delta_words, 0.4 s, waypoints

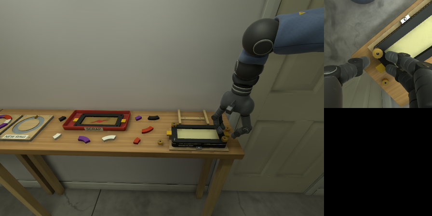R 263 439 463, -1 100 -1, -72 0 70, 30, tips 0 -28 176, 15 24 177, -15 27 179. Base. Head 2 35. Camera 1413, 0 58 82, 100 0 0

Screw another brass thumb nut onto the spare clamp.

R right 15 up 2 away 28 ccw 41 open 4t500499500i500504500m500501500 B500500500 E500500
